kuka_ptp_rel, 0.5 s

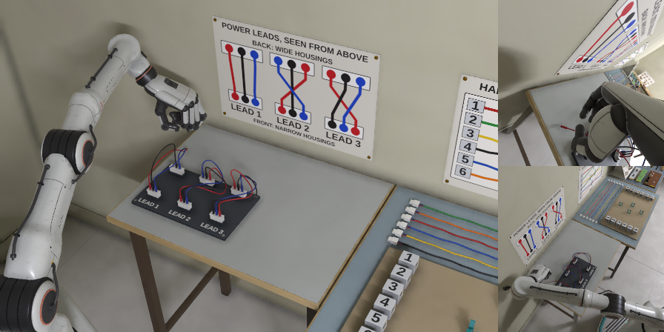R joints -41 60 32 -73 111 45, 706 380 867, -11 -11 -99, 73 -68 0, 5, tips 24 48 154, 26 86 157, 9 62 105, -14 57 94, -30 55 85. Torso joints 380. Base. Camera -66 -1007 2030, 45 62 -64, 78 -62 -6

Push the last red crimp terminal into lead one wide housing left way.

PTP_REL {A1 -0.02, A2 -2.41, A3 10.52, A4 4.73, A5 -12.69, A6 7.87}
GRIP(4.5)
